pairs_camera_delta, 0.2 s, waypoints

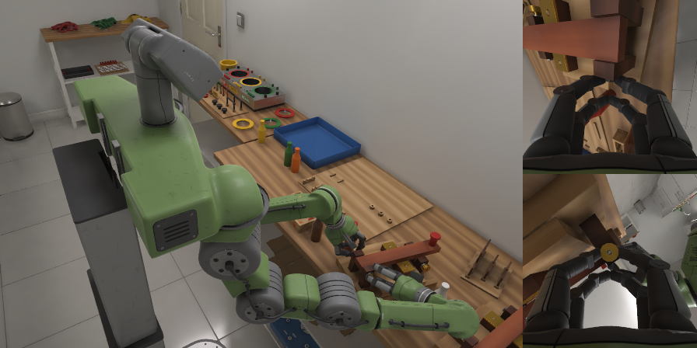R 334 287 1077, -51 -20 84, -77 -32 -55, 18, tips 18 -17 146, 18 17 146, -18 5 142, -18 -5 142. L 284 232 1168, 45 62 64, -84 54 7, 8, tips 18 12 146, 18 -13 146, -18 -7 146, -18 4 146. Base. Camera 961, 4 -80 -59

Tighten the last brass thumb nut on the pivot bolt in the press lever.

R: position x=-1 y=+0 z=+0 rotation rx=-1.1 ry=-1.4 rz=+1.6 grip=-15 thumb thumb_x=+0 thumb_y=+23 thumb_z=-11 index index_x=+0 index_y=-34 index_z=-18 middle middle_x=+0 middle_y=-23 middle_z=-14 ring ring_x=+0 ring_y=+23 ring_z=-14 | L: position x=-1 y=+0 z=+0 grip=-8 thumb thumb_x=+0 thumb_y=-10 thumb_z=-4 index index_x=+0 index_y=+16 index_z=-7 middle middle_x=+0 middle_y=+17 middle_z=-8 ring ring_x=+0 ring_y=-16 ring_z=-8
